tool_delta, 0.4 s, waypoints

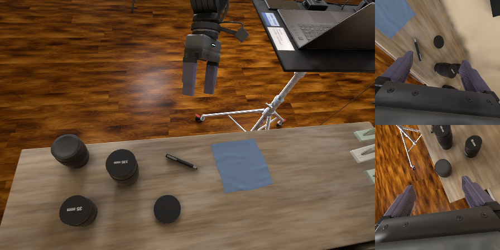R -427 349 229, 62 77 10, -10 20 -97, 94. L 73 393 339, -1 71 -71, -61 -56 -56, 94. Camera 1515, 9 86 51, 99 -10 0

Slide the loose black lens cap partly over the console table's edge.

R500500500 L529613609495510456500
